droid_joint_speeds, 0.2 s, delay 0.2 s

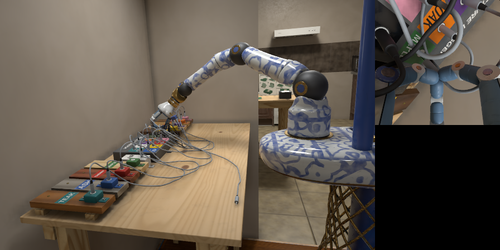R joints 43 62 28 68 25 28 -72, 747 -215 95, 67 25 -70, 68 19 71, 2, tips 0 -7 130, 9 4 133, -9 4 133. Torso joints 579. Base. Camera 248 988 395, 25 -94 -23, -97 -24 -6

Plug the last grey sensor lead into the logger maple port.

[-0.01, 0.03, -0.01, -0.04, -0.01, 0.01, 0.00, 1.00, 0.000, 0.000, 0.000, 0.000, 0.000, 0.000, 0.000, 0.000, 0.000, 0.000, 0.000, 0.000, 0.00]
